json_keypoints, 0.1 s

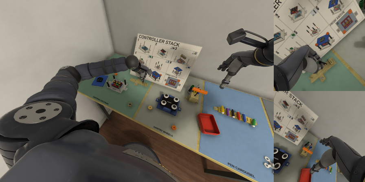R 524 -158 1093, 0 0 -100, 100 0 0, 96, tips 15 -12 123, 21 106 124, 4 106 125, -13 107 122, -28 104 102. L 564 208 875, 0 0 -100, -99 16 0, 1, tips 15 -35 124, 16 -57 126, 6 -44 72, -10 -40 64, -21 -39 57. Head 27 53. Camera 116 34 1361, 53 27 -80, 45 -89 0
{"right": {"points": [524.1, -157.9, 1212.8, 466.0, -157.9, 1092.8, 582.0, -158.0, 1092.8], "thumb": [14.9, -12.0, 123.1], "index": [21.1, 105.6, 124.2], "middle": [4.0, 106.3, 125.3], "ring": [-12.5, 106.7, 121.6], "little": [-28.1, 104.3, 102.2]}, "left": {"points": [563.9, 207.5, 995.0, 553.9, 209.4, 875.0, 574.5, 206.0, 875.1], "thumb": [15.0, -34.5, 124.4], "index": [15.9, -56.7, 125.5], "middle": [6.4, -44.1, 71.8], "ring": [-10.0, -40.0, 63.5], "little": [-21.1, -39.4, 57.4]}, "head": [0.471, 0.931]}

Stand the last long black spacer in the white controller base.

{"right": {"points": [523.9, -157.8, 1212.9, 465.9, -157.9, 1092.9, 581.9, -157.8, 1092.9]}, "left": {"points": [563.4, 207.7, 1009.0, 553.9, 209.6, 888.9, 573.6, 206.2, 889.0], "thumb": [15.9, -45.1, 122.2], "index": [17.9, -46.5, 123.1], "middle": [6.4, -44.1, 68.9], "ring": [-10.1, -40.0, 61.7], "little": [-20.6, -39.4, 55.8]}}
